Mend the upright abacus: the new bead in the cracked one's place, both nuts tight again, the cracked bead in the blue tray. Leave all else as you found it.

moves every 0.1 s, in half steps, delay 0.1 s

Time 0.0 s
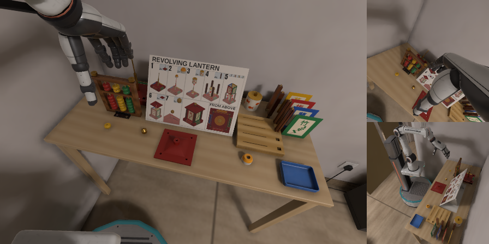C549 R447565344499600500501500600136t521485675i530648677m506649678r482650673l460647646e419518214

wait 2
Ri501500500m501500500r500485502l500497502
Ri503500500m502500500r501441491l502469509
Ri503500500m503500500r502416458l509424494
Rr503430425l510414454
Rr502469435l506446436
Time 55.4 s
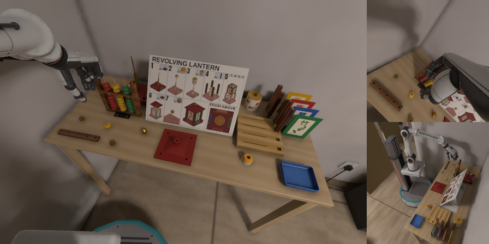C549 R413597375500600500494500600046t521532676i533600678m509600678r486557594l469556584e427515242

R558450561501484498500l501500500
R557474571501484498500
R549510569500486500500
R540540557502490501500
R524558535502494501500
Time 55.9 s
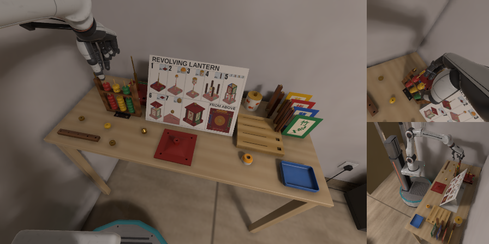C549 R427591393500600499479501598046t521532676i533600678m509600678r486557594l470556584e430518261

R511560512
R502560501
R499554496
R499544497
R499528497
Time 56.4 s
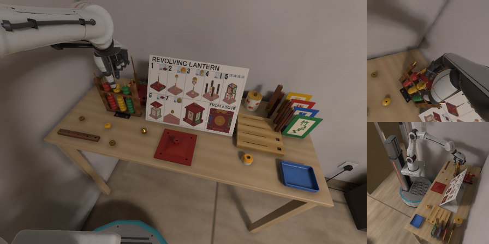C549 R429606396500600499477500597046t521532676i533600678m509600678r486557594l470556584e431519265

R499512496
hold
hold
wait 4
R499498497
hold
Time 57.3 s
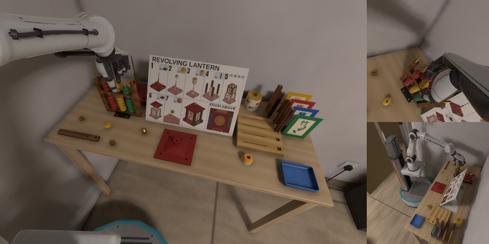C549 R429609396500600500477500597046t521532676i533600678m509600678r486557594l470556584e431519265

hold
hold
R503502499t500505500i500494500m500494500
R503506499t500511500i500488500m500488500
Rt500511500i500487500m500487500
R501500498501498498500t500511500i500494500m500489500
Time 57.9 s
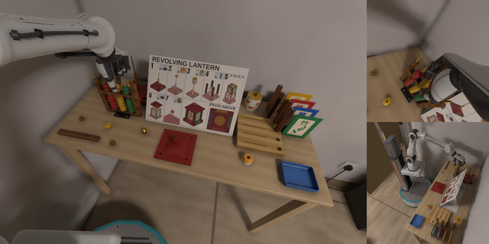C549 R429610396500600500477500597031t522540677i533591678m509592678r486557594l470556584e431519265

Rt500508500i500494499
R501498498500500500500t500501499i500497499m499498498r500500499
Rt500507497i499493498m499495497r500500496l500500497
Rt501515495i498491497m499492496l501500496
R501498496t501516495m500493497r500500496
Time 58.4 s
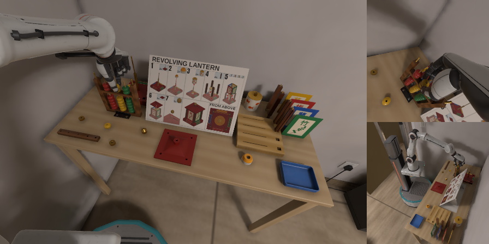C549 R429610396500600500477500597020t521544676i534586678m509586678r486557592l470556583e431519266

Rt502517495i498489497m500492497r500500496l501501496
Rr500500496
Rr500500496l500501497
R501490498r499501496l500501497
R499474502
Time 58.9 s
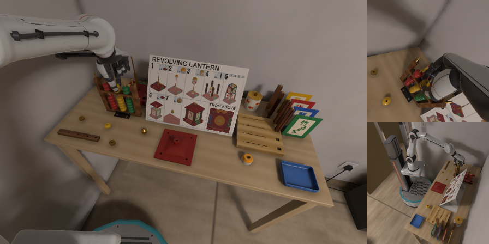C549 R429610396500600500477500597019t521546676i534586678m509585677r487557586l470557578e431519265

R499460502r500501496l500501497
R500452500
R501450498r500501497l500501497
R501448498
R501454498r499502499l500501499
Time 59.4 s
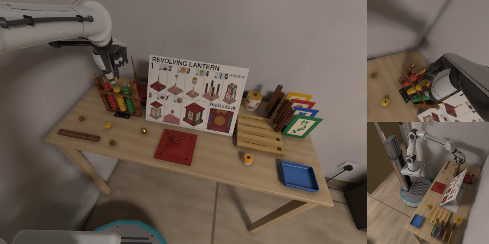C549 R429599397500600500477500597019t521545676i534585678m509585677r486558581l469559573e431519263

R501458498
R504466489
R510478470r500502499
R519486443500498500500
R522490419500494500500
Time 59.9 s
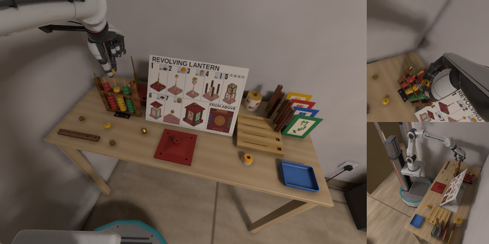C549 R430590393500600500477500597019t521545676i534585678m509585677r486560580l469559572e430517257

R519502405500494500500
R504526404498494499500
R498554415497492501500
R498578436497492501500
R506594456496494501500
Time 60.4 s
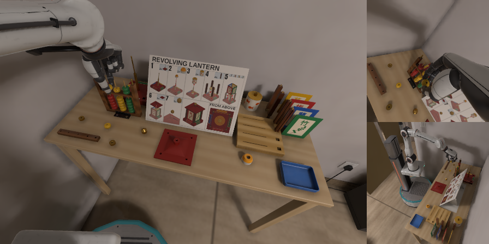C549 R433597369500600502471498596019t521545676i534585678m509585677r486561580l469559572e428514238

R512602470496494501500
R517602480498494499500
R520602485500494500500
R519600487500494500500
R518598489500494500500
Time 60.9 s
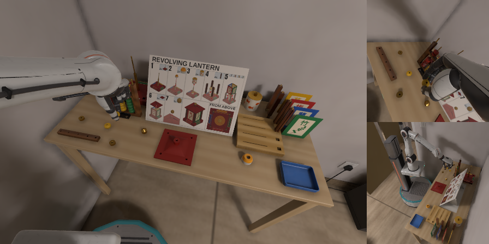C549 R436625363500600500465500594019t521545676i534585678m509585677r486561580l469559572e430515245

R513586492
R508572494
R504554495
R501536496
R501518498
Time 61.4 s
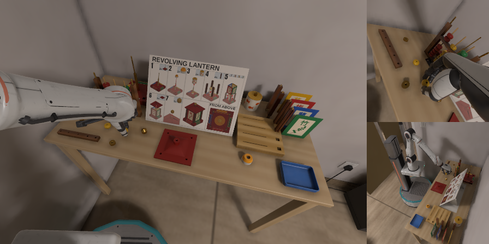C549 R439645361500600500463500593019t521545676i534585678m509585677r486561580l469559572e433517256

R501508498
hold
R500498500
Ri498489496m500494498
hold
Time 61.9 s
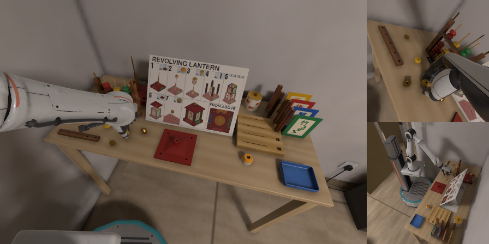C549 R439647361500600500463500593019t521545676i534585678m509585677r486561580l469559572e433517256

hold
R500498500
R500498500500498500500
hold
hold
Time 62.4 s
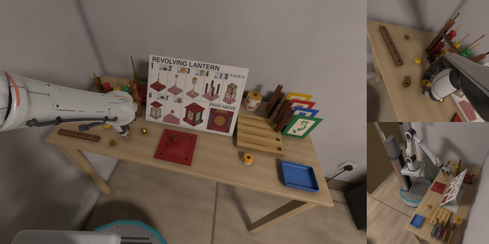C549 R439647361500600500463500593019t521545676i534585678m509585678r486561580l469559572e434517256

hold
R500504500
R500508500
R499510497502500501500
R501498498500500500500
R501498498
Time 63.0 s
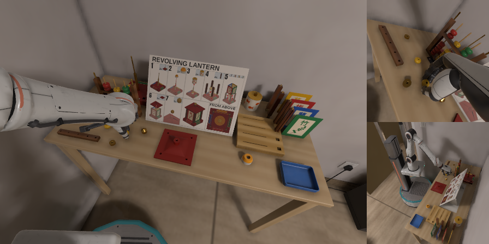C549 R439648361500600500463500593019t521545676i534585678m509585678r486561580l469559572e434517257

R500498500500500500500
hold
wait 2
Rt503516496
Rt501508498i499495498m500497499
Rt499500500i500501500m500501500
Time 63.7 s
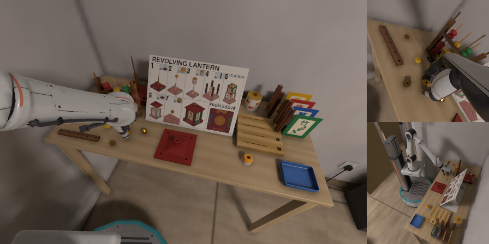C549 R439648362500600500463500593019t521545676i534585678m509585678r486561580l469559572e434517257

Rt500499500
Rt500498500i500501500m500502500
Rt500498500i500502500m500502500
R501494498t500497500i500503500m500503500
R501478498t500491500i500511500m500511500r500498506l500500503
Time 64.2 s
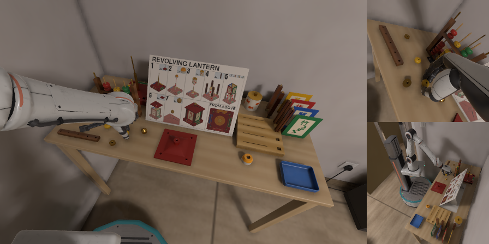C549 R439648362500600500463500593025t520542676i534588678m509588678r486561580l469559572e434517257

R499458497t501491500i500512500m500512500r500498505l501497507
R494436498500502500500t501494500i500509500m500509500r500496506l500498505
R489422501500504500500r500498507l501497507
R484410503500504500500r500499506l501499506
R482402505500506500500r500501505l501498504
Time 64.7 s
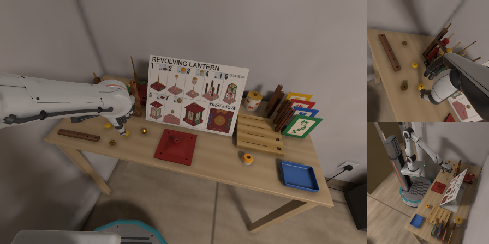C549 R438635362500600501464499593046t521533676i534600678m509600678r486557587l469557579e431515249

R482400509499506502500r500500503l501500502
R484396516497506501500r500500502l500500501
R488398523498506499500
R490400530500506500500l500500501
R493406540500506500500r500500501
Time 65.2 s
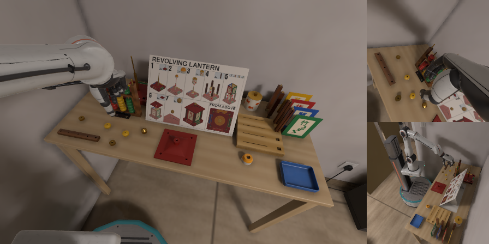C549 R433606366500600501470499595046t521533676i534600678m509600678r486557593l469555584e428514238

R494414551500506500500
R492436569500506500500
R489460585500506500500
R488492593500506500500
R490518587502506501500
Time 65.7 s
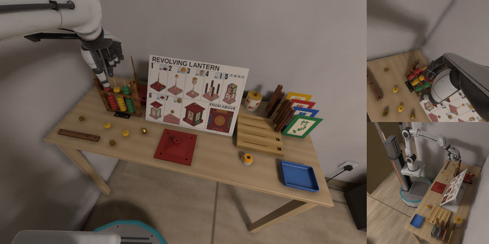C549 R430589384500600500475500597046t521533676i534600678m509600678r486557594l470555585e430516254

R493544561
R496558532
R498562512
R499560502
R501558498
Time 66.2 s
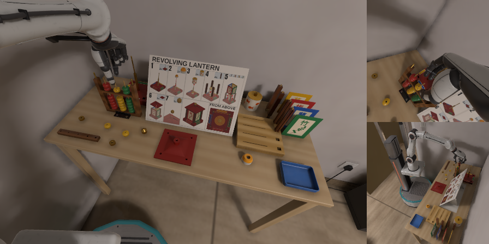C549 R429602396500600500477500597046t521533676i534600678m509600678r486557594l470555585e431519264

R501554498
R501540496
R499526496
R499512496
hold
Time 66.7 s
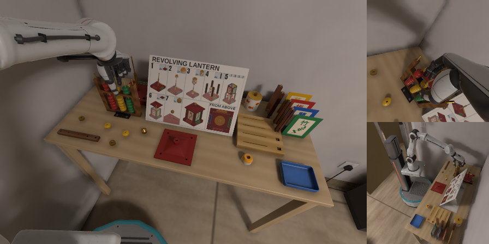C549 R429613396500600500478500597046t521533676i534600678m509600678r486557594l470555585e431519266

R501498498
hold
Rt500502500i500497500m500497500
R501502498t500507500i500491500m500491500
R503506499497500501500t500511500i500488500m500488500
Rt500510500i500487500m500488500
Rt500510500i499494500m500495500
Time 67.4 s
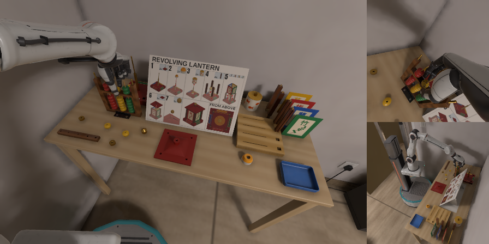C549 R429614396499600499478500597028t521541676i534590678m509590678r486557594l470555585e431520267

R501498496t500504501i499500500m500495500
Rt500503498i499495498m500498498r500500499l501500499
Rt501507497i499492497m500494497r500500496l501501496
Rt501509496i499491497
Rt501510497i498490497r500500496l501501496
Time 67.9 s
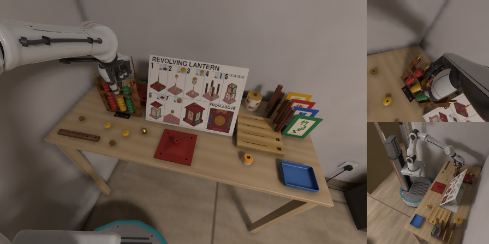C549 R429614396499600500478500597020t522545676i534589678m509585677r486557591l470556582e431520267

Rt501512497i498489497m500495498r500500496l501501496
R499494497t501513496m500494498r500500496
R498478499r500501496l500501497
R499458502t501513496r499501496l500500497
R499442502r499501496l500501497
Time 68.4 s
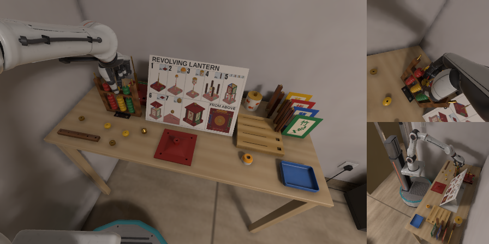C549 R429613396499600499478500598019t521546675i534587678m509585677r486557586l470557577e431520267

R500442500
R500440500t502515496r500501497l500501497
R501440498
R501442498r500502498l500501498
R503450497t501512497i499493498m500497499
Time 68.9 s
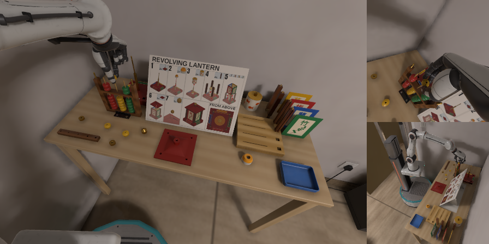C549 R429596397499600500477500597019t521545676i534587678m509584677r486558580l469559573e431519263

R516462489500504500500t501510497i499494498m500498499r499502499
R537470478500506500500t501509498r499502499
R561470463500510500500
R578472454500512500500
R590478452500514500500t501510497
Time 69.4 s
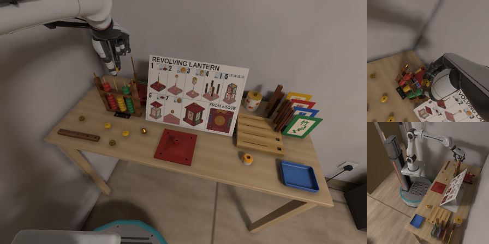C549 R439587391499600500483500599020t521545676i534587678m509585677r485561579l469560572e432517256

R596490452498516499500t501512497i498492498m500496499
R597502450498516499500t502514496m500495498
R598510452498514499500t502515496i498491497
R600520453498514499500
R595526455499514497500t501512496
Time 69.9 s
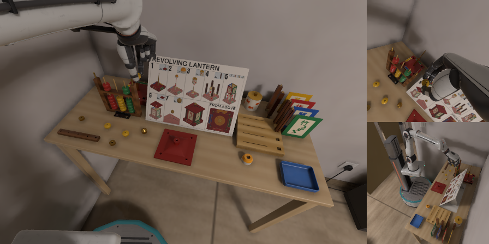C549 R465586379498600501497499600019t521545676i534587678m509585677r485561579l469560572e433516249

R596530458499514497500t501510497i499493498m500497499
R596530458499514497500t501512496i499492497m500496498
R596530458499514497500t501511497i499493498m500497499
R594532457498514499500t502513496i498492497m499496498
R594532457498514499500t502514496i498491498m499495498
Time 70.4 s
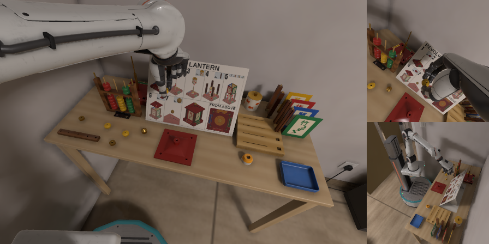C549 R488594369499600501509499600019t521545675i534587678m509585677r485561579l469560572e435516249

R593530459499514497500
R594530457499514497500
R592530458499514497500
R594530457499514497500
R593530459499514497500
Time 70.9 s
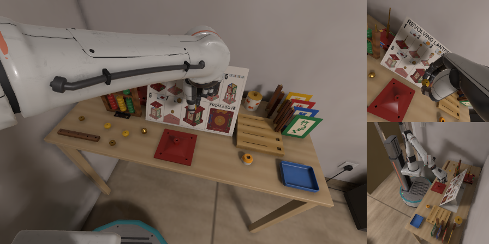C549 R516603356498600500523500597019t521546675i534587678m508585677r485561579l469560572e444517252

R594530457499514497500
R594530457501514498500
R592528458501514498500
R592530458499514497500
R591530460499514497500
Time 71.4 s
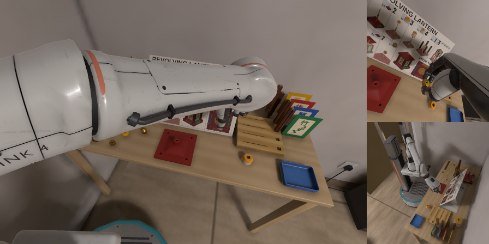C549 R543612345498600500536500593019t521546675i534587678m508585677r485561579l469560572e456521255

R593530459499514497500
R593530459501514498500
R594528457501514496500
R593528459501514496500
R593528461499514497500
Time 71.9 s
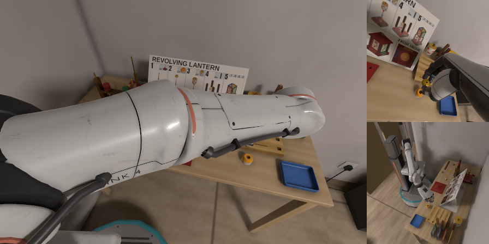C549 R568621334498600500547501588019t521546675i534587678m508585677r485561579l469560572e471529257

R592530458499514497500
R592528458501514496500
R593528459501514496500
R590528462501514498500
R586528463499514497500
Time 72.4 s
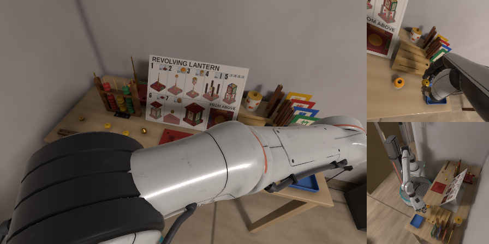C549 R594629323498600500558501581019t521546675i534587678m508585677r485561579l469560572e488541258

R581528464499514496500
R566528473501510496500
R549530480501508496500
R527528490
R509522497
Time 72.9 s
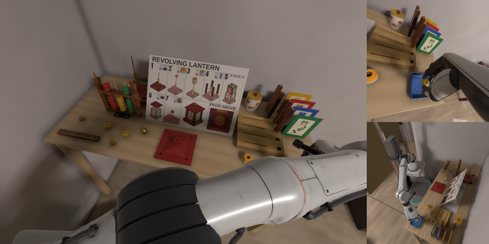C549 R613638315498600500566501575019t521546675i534587678m508585677r485561579l469560572e499554257

R502512501t500511497i499492497m501497499
Rt500508498i499493497m501498499
hold
Ri498494498
hold
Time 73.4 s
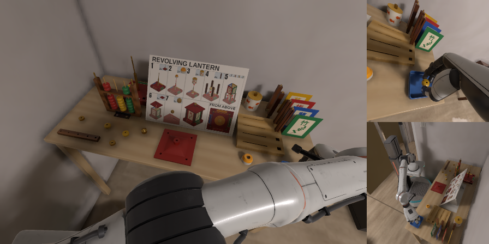C549 R614641315499600500566500575019t520545675i535586678m509585677r485561579l469560572e499554257

hold
hold
R497496501
hold
hold
hold
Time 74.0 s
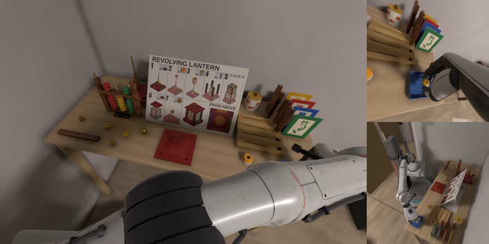C549 R613640315499600500566500575019t521545675i534587678m509585677r485561579l469560572e499554257

R500500500
R503502503
R505502504498500499500
R505504504t502509498
R501508503
R498510499
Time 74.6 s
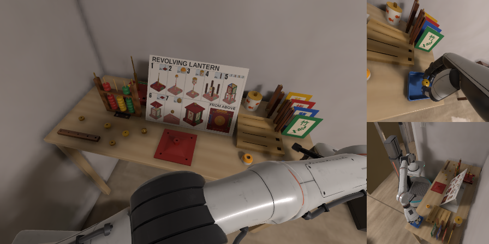C549 R615642316500600499566501575019t521545676i534587678m509585677r485561579l469560572e500557258

R498508499
R498508499
R498508499
R498510499
R498510499
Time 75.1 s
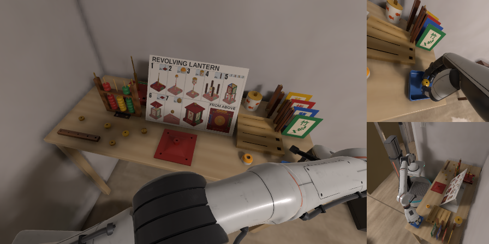C549 R615645316500600499566501575019t521545676i534587678m509585677r485561579l469560572e500557258

R498510499
R498508499
R498510499
R498510499
R498510499
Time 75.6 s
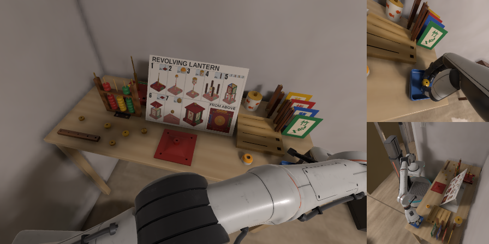C549 R615647316500600500566500575019t521545676i534586678m509585677r485561579l469560572e501558258

R498498499t502511497m500497499
hold
Ri499493498
hold
hold
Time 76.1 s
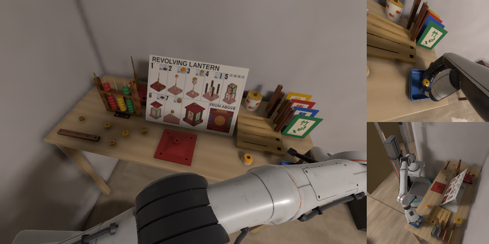C549 R615647316500600500566500575019t521545676i534586678m509585677r485561579l469560572e501558258

hold
Rt501505499i499497499m500498500
Rt500499500i499500500m500499500
Ri500501500m500501500
Rt500499500i500502500m500502500
R498498499t500499500i500503500m500503500
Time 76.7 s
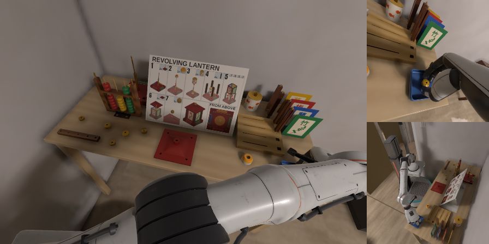C549 R615647316500600500566500575022t521543676i534587678m509586677r485561579l469560572e501558258

R498492499t500498500i500503500m500503500
R498474499t500490500i500511500m500512500r500498505l501498504
R494456500t500485500i500515500m500516500l500498504
R479446501t500485500i500516500m500516500r500497509l501497508
R456450507500498500500r500499506l500499505
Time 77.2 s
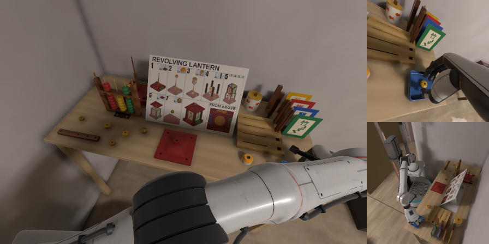C549 R614641316500600500566500575049t521531676i534601678m509601678r486559584l469558576e498554258

R429464512500496500500r500500505l500500504
R405478515500494500500r500500503l501500502
R396486516500494500500i499500500r500500503l501500502
R394486516499494502500r500500503l501500502
R391486517499494504500r500500502l500500502
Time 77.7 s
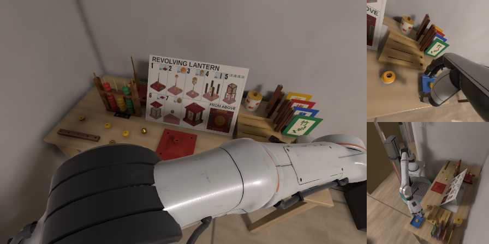C549 R592634319501600500563499577062t521525676i534608678m509607678r486558592l469556582e480535256

R391488517499492504500r500499502
R391488519499492502500l501499501
R394488516499494502500l501499501
R394488516499494504500
R393488518499494504500
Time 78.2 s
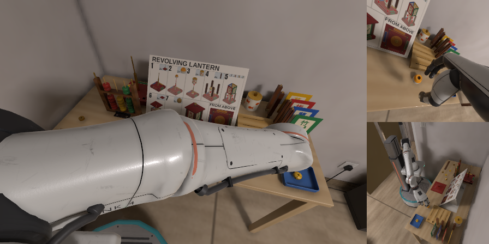C549 R563631324501600500559499581062t521525676i533608678m509607678r486557594l470556584e460522253

R393488518499492502500
R396486516499492502500
R393488518499494504500
R395488518499494504500
R392490521499492502500
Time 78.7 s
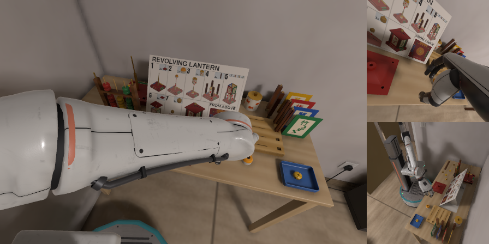C549 R534628328501600500554500584062t521525676i533608678m509607678r486557594l470555584e441516246

R396492523499494502500
R393496526501494504500
R396496527501494504500
R398498530499492502500
R398502534499492502500
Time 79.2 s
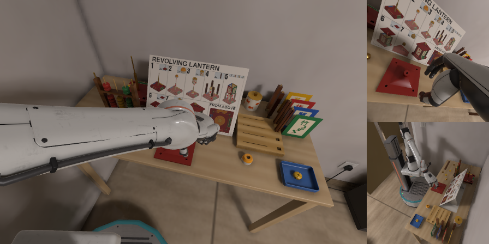C549 R508627334501600500550500587062t521525676i533608678m509607678r486557594l470555584e430514239

R400506536501494503500
R401506539501494503500
R400508541501494503500
R400510543501494503500
R399510545501494503500
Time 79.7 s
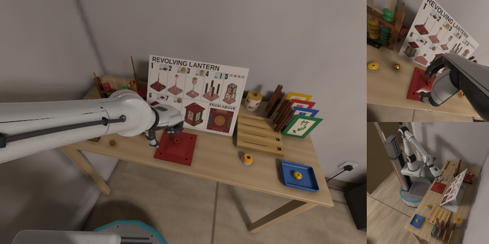C549 R481629344501600500545500589062t521525676i533608678m509607678r486557594l470555584e425515233

R401512545501494503500
R402512543501494503500
R402512543501494504500
R399514545501492504500
R401514545501492503500
